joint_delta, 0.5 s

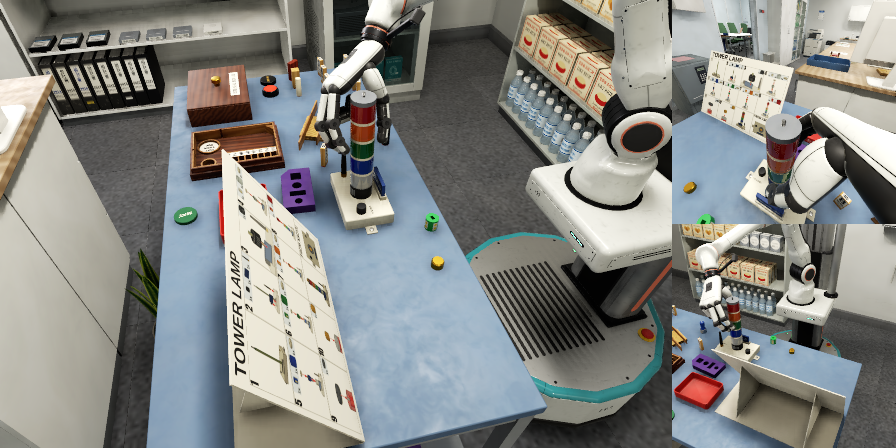R joints 30 17 96 30 73 -71, 631 -106 171, -8 49 -87, 99 14 -1, 68, tips 21 22 177, 34 111 178, 9 111 178, -14 57 94, -30 56 84. Torso joints 355. Base. Camera 862 634 710, -16 -68 -71, -97 24 -2

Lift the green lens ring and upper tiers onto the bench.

R500500501501500500489t500505500i500494500m500494500r500500499l500500500 B500500500
